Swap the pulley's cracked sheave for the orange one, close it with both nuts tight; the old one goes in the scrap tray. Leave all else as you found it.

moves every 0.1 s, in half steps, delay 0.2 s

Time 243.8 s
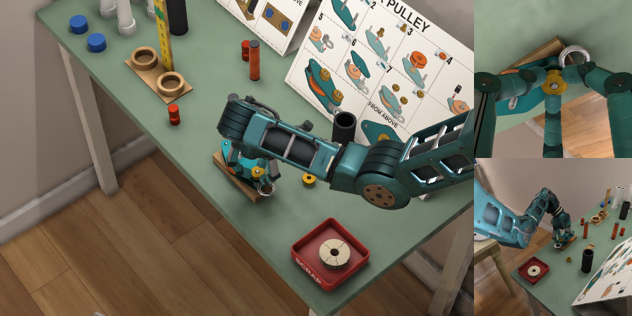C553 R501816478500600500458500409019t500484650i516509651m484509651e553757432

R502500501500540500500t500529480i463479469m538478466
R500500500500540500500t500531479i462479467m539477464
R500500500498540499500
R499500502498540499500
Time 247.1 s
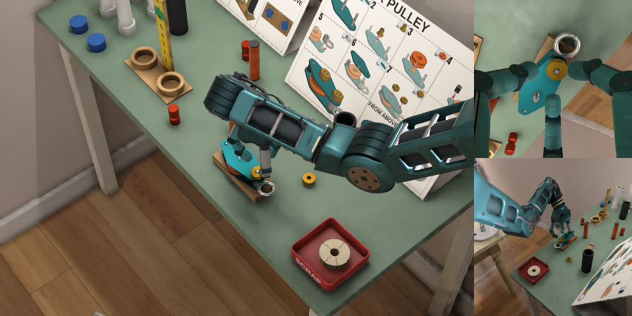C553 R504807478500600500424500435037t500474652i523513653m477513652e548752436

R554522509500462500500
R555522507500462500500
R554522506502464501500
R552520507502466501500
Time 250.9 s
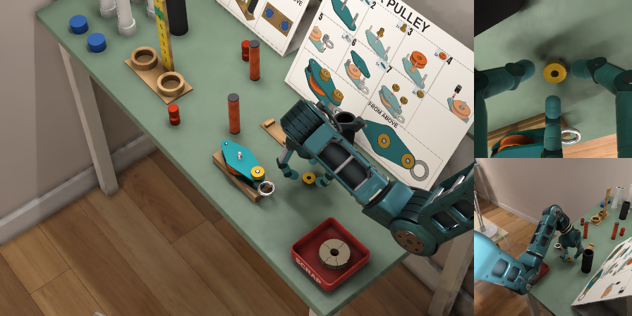C553 R527824483500600500469500405043t500470652i526515653m474515653e571789429

hold
hold
Rt500502500i497498500m502499500
Rt500508500i493496500m507496500
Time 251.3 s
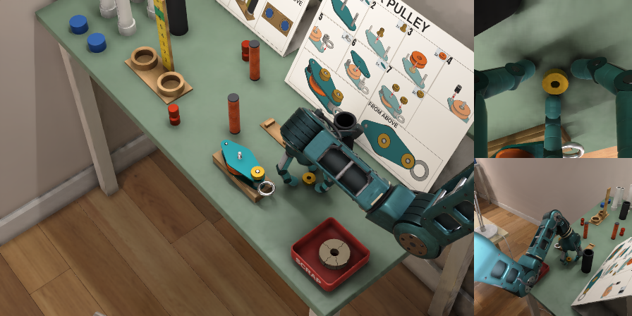C553 R527828482500600500469500405043t500470652i526515653m475515652e572790428

Rt500502500i498499500m502499500
Rt500505499i493496498m507496498
Rt500508497i488493495m512493495
Rt500512496i485492494m515492494
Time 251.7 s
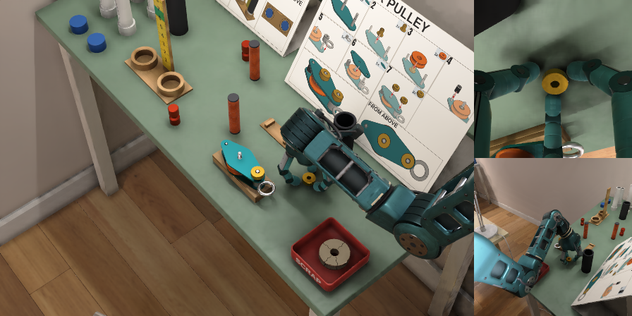C553 R527828482500600500469500405034t500475652i522513652m478513652e572790428

hold
hold
Rm510494495
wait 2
R500492500
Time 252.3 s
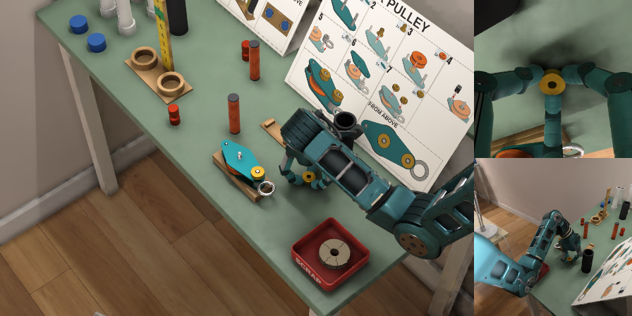C553 R527828482500600500469500405022t500480651i516509651m484509651e572790428

R500482500
R500468500
R497456500500496500500
R482448504500486500500
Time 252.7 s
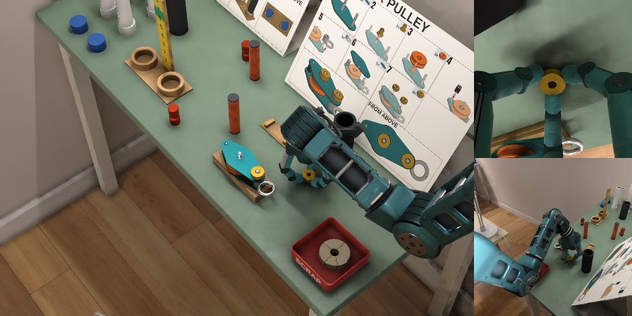C553 R527826482500600500469500405022t500480651i516509651m484509650e572789428

R464448508500472500500
R440452512500452500500
R422458516500436500500
R413462518500428500500
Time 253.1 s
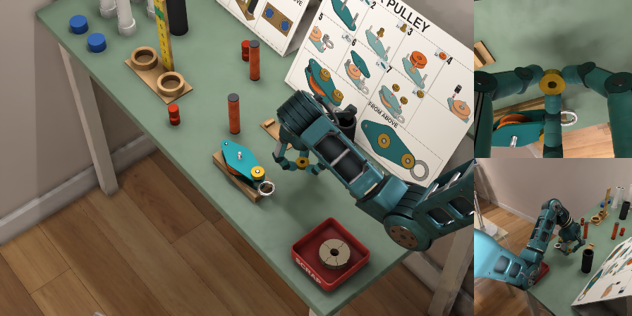C553 R522816483500600500483500401022t500480651i516509651m484509650e568787431

R410464519500426500500
R410466519500428503500
R418468518500434503500
R439476514500450503500
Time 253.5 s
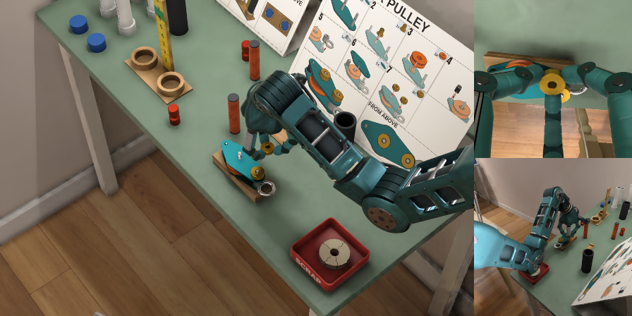C553 R504808487501600500533500406022t500480651i516509651m484509650e559782436

R461484508500468503500
R482492504499484502500
R494496501
hold
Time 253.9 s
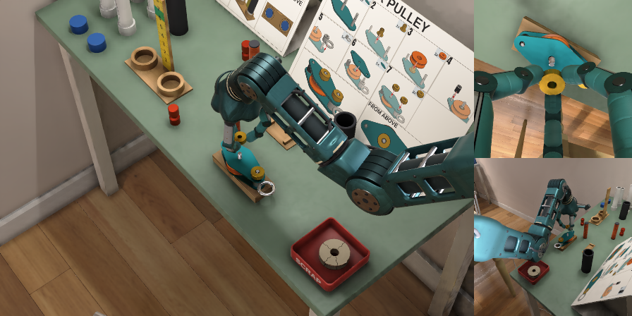C553 R492803489500600500561500421022t500480651i516509651m484509650e552775441

R500500500502502501500
hold
hold
hold
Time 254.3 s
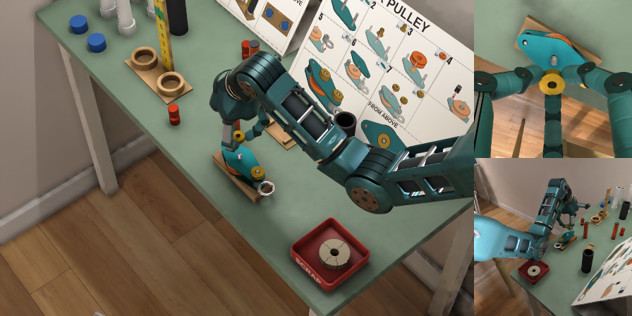C553 R492803490500600500562500421022t500480651i516509651m484509650e551775442

R501506498
R501510498
R501512498
R501510498
R501512498
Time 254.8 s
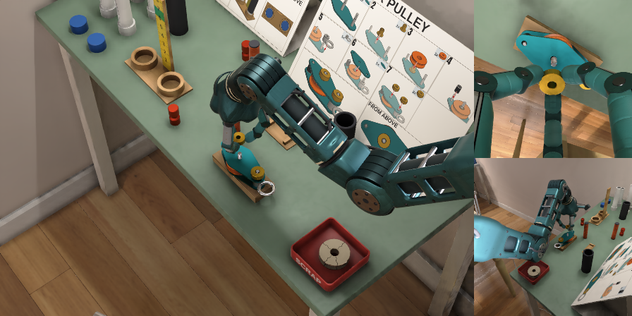C553 R492805489499600500562501421022t500480651i516509651m484509650e552775441

R501512498
R501512498
R500510500
R500510500
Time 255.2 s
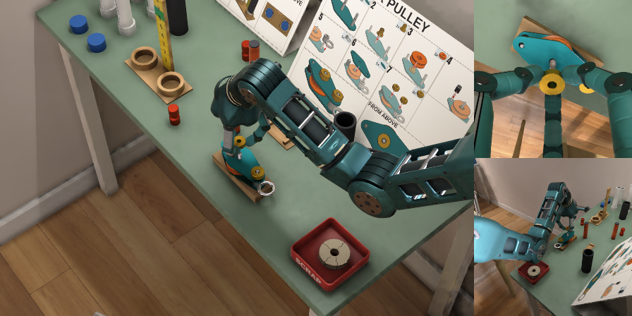C553 R492807489500600500561500421022t500480651i516509651m484509650e553776440

R500512500
R500512500
R500512500
R500512500
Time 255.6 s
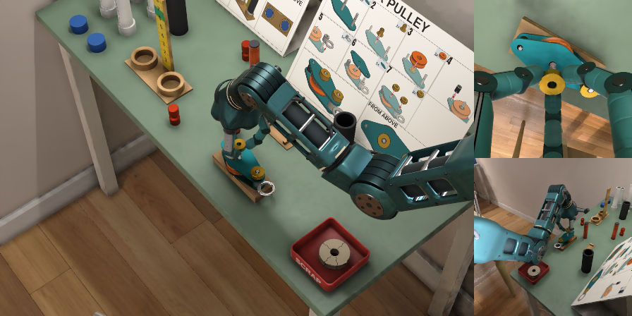C553 R492810489500600500562501421022t500480651i516509651m484509650e553777440

R500512500
R500510500
R500510500
R500512500
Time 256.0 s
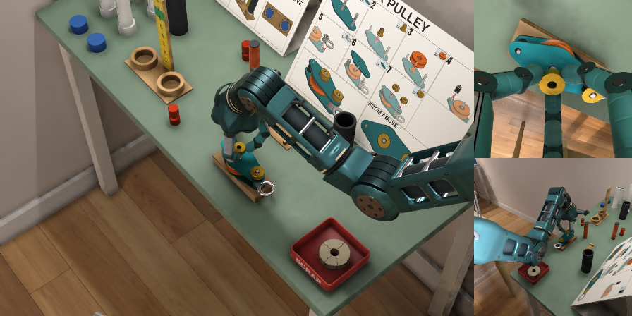C553 R492812489500600500562500421022t500480651i516509651m484509650e554777440

R500512500
R500512500
R500510500
hold
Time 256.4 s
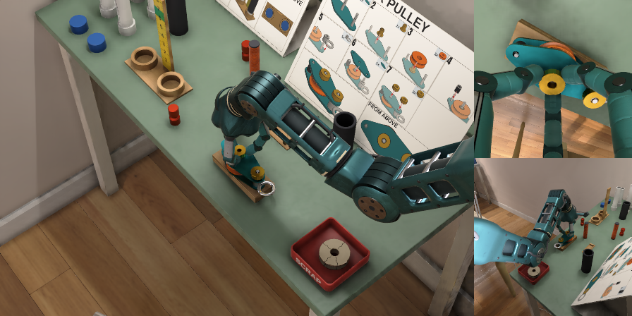C553 R492814489500600500562500421022t500480651i516509651m484509650e554778439

hold
R500502500498520499500
R500502500498544499500
R500502500500572500500
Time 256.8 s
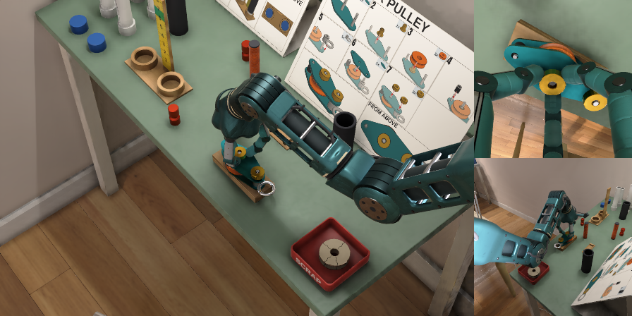C553 R492815489499600500561501421022t500480651i516509651m484509650e555778439

R502502501500592500500
R499502502500602500500
R499502502500606500500
R499502502500606500500
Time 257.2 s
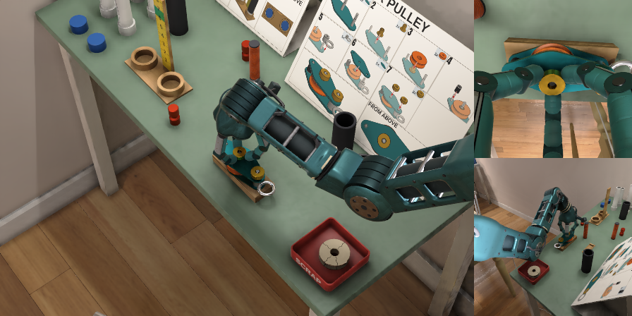C553 R492815489499600500511500401021t500480651i516509651m484509651e550776438

R500502503498604499500
R500502503498604499500
R500502503501602498500
R500502503501584498500
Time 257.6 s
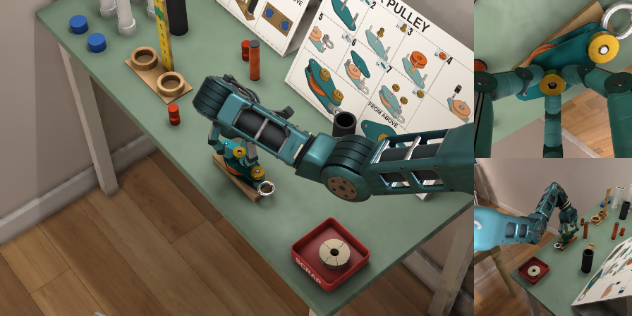C553 R492815489499600500441499419021t500480651i516509651m484509651e540766442

R500502503498562499500t500505498i492496496m508496496
R500502503497532500500t500502499i497499499m503499499
R502502501499506502500t500499500i501500500m499500500
R502502501499478502500t500498500m499501500
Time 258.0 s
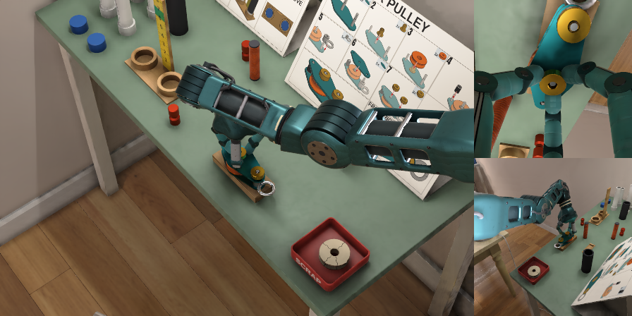C553 R492815489500600501408501461022t500480651i517510651m484509651e532751448

R500502500499454502500t500498500i501500500m499501500
R499502502499428502500
R499500502500408500500
R500500500502396501500
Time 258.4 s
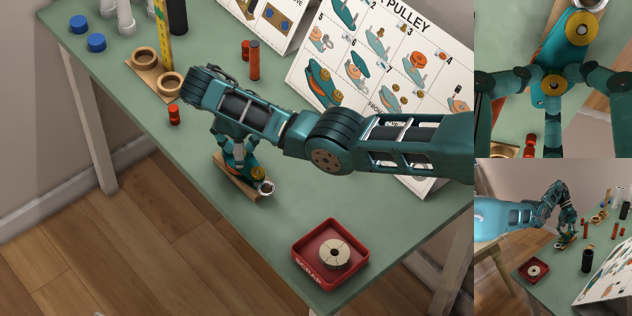C553 R492816489500600500417500444026t500478651i519511651m482510651e534754447

R500500500502394501500i499499499
R501500498500394500500
R502498501500394500500t500499502i502501501m499500502
R502500501502396501500t500501502m501499502
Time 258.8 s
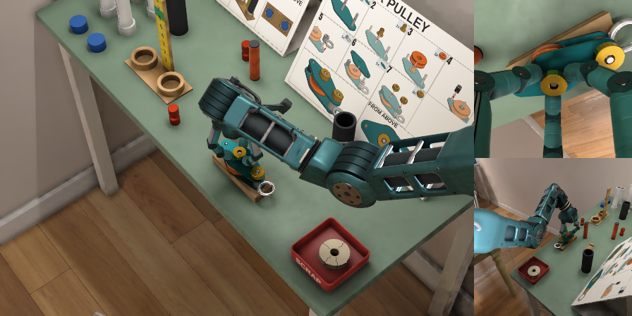C553 R492816489500600500475500403027t500478651i519511651m482510651e543768441

R502500501502400501500t500502501m502499501
R500500500500416500500t500501500i499499500m502499499
R502498501500438500500t500504498i494496498m506496497
R502500501499468502500t500508496i489493495m511494494
